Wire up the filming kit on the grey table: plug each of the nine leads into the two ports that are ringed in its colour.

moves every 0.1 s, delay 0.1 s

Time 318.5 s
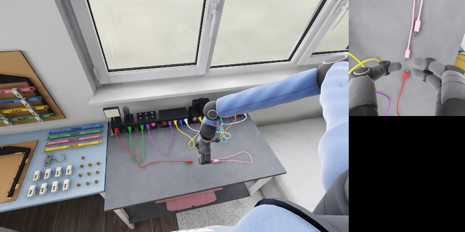C548 R544724372501600500517500401024t500476659i515523660m485523661e645583366 E484549

hold
hold
R508513502499501501500
R515525503
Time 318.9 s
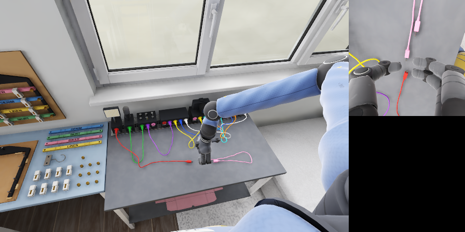C548 R543724373501600500517500402024t500476659i515523660m485523661e645583366 E484549

R518533502500502500500
R513532501500502500500
R507527500
R503520500
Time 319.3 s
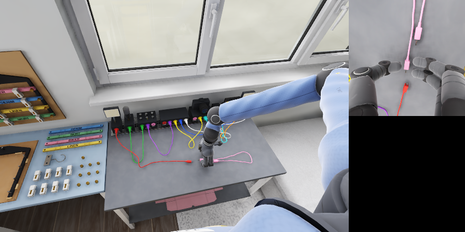C548 R549735374501600500515500401024t500476659i515523660m485523660e646588364 E484549

R500511500
hold
R501505499t500499501
Rm500500501
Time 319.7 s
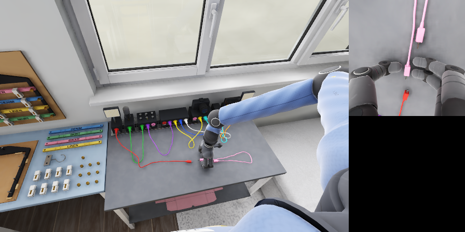C548 R550739374500600500515500401023t500477658i515522660m485523659e645590364 E484549

Rt500503501i500496501m500496501
R501503499t500504501
R501502499i500495500m500496500
Rt500503500i500495500m500495500
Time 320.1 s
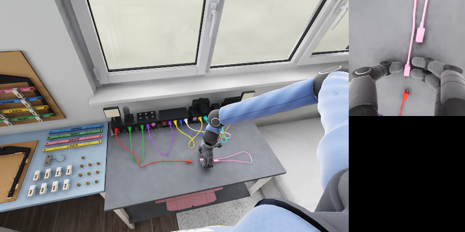C548 R550739374500600500515500401017t500480659i515519660m485519660e645590364 E484549

Rt500503500i500495500m500495500
Rt500503500i500495500m500495500
Rt500503500i500495500m500495500
Rt500499500i500495500m500499500
